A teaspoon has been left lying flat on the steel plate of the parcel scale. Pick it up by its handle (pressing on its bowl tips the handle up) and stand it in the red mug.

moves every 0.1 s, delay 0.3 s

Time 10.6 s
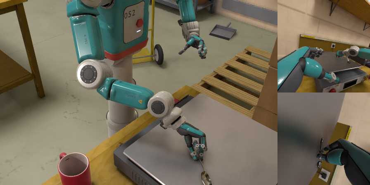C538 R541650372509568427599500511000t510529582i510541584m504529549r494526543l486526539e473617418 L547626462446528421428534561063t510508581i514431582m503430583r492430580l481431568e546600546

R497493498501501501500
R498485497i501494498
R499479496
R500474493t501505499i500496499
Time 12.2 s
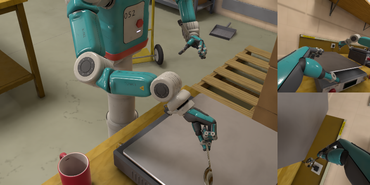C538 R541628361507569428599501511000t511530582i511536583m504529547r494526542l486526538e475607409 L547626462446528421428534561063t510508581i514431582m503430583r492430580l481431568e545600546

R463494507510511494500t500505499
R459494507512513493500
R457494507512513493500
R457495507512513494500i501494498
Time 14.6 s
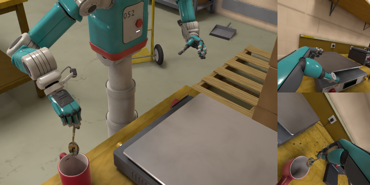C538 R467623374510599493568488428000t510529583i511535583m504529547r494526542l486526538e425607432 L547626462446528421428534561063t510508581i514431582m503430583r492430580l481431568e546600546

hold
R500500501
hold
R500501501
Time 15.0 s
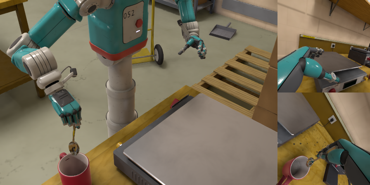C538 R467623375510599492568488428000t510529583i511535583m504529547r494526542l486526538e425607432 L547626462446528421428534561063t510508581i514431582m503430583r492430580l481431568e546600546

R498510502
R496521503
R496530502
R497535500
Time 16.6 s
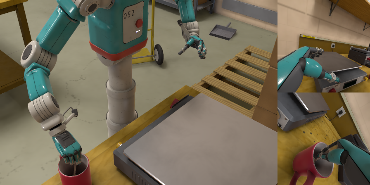C538 R464655373510599492568488428000t510528583i511536583m504529547r494526542l486526538e431615437 L547626462446528421428534561063t510508581i514431582m503430583r492430580l481431568e546600546

hold
hold
Ri500501500
hold
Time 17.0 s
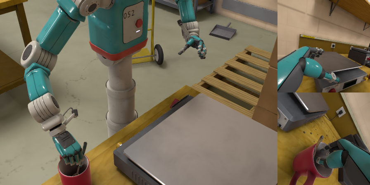C538 R464655373510599492568488428010t510518582i510545583m504529549r494526543l486526539e431615437 L547626462446528421428534561063t510508581i514431582m503430583r492430580l481431568e546600546

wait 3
R499494502
R498488502
R498481502
R498475503
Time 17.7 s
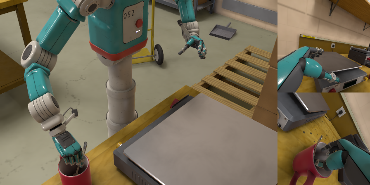C538 R464655373510599492568488428014t510514582i510547583m504529549r494526543l486526539e431615437 L547626462446528421428534561063t510508581i514431582m503430583r492430580l481431568e546600546

R498465503
R497458502
R498459502
R499467502
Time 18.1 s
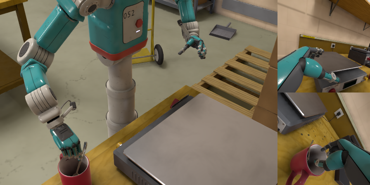C538 R463647373509599492568488428014t510514582i510547583m504529549r494526543l486526539e428613437 L547626462446528421428534561063t510508581i514431582m503430583r492430580l481431568e546600546

R499481502
R499493501
hold
hold
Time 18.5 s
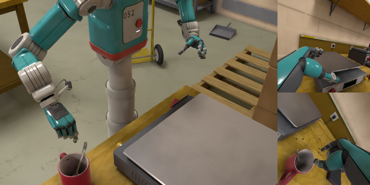C538 R463631374509599492568488428014t510514582i510547583m504529549r494526543l486526539e425608435 L547626462446528421428534561063t510508581i514431582m503430583r492430580l481431568e546600546

hold
hold
hold
hold
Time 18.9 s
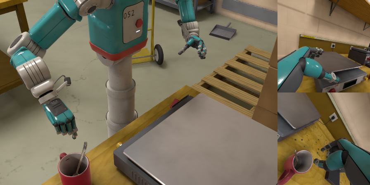C538 R462629374510599492568488428014t510514582i510547583m504529549r494526543l486526539e424608435 L547626462446528421428534561063t510508581i514431582m503430583r492430580l481431568e546600546

hold
hold
hold
hold
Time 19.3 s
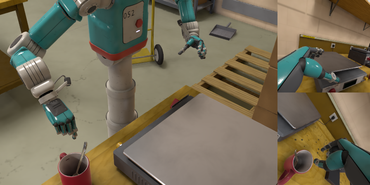C538 R462629374510599492568488428014t510514582i510547583m504529549r494526543l486526539e424608435 L547626462446528421428534561063t510508581i514431582m503430583r492430580l481431568e546600546

hold
hold
hold
hold
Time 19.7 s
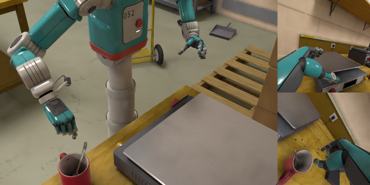C538 R462629374510599492568488428014t510514582i510547583m504529549r494526543l486526539e424608435 L547626462446528421428534561063t510508581i514431582m503430583r492430580l481431568e546600546

done
